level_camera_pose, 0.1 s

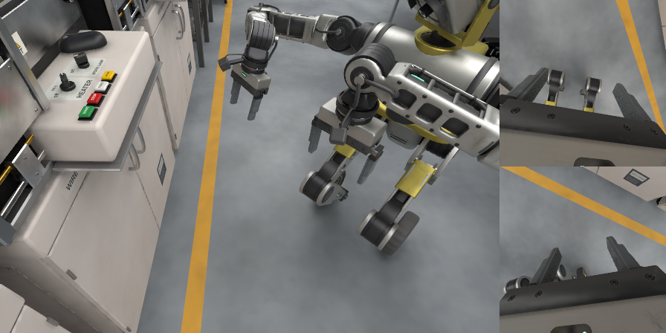R -10 528 710, -21 97 -9, -60 -5 80, 77. L 189 444 420, 0 100 0, -71 0 71, 110. Camera 1225, 2 74 67, 100 -2 0
R498632428479597491440495580077 L547611355500600500429500571110

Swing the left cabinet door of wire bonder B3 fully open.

R487633423466593487447493584066 L551600351500600500429500571110
